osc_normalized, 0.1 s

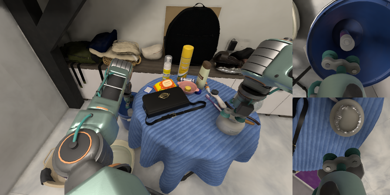R 523 100 678, 0 1 -100, 45 -89 -1, 40. L 426 698 300, 2 1 -100, 78 62 2, 40. Camera 101 65 1054, 45 56 -70, 78 -62 0

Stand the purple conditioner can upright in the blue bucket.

[0.000, 0.000, 0.000, 0.000, 0.000, 0.000, -1.00, 0.002, 0.003, 0.110, 0.037, -0.085, -0.001, -1.00]
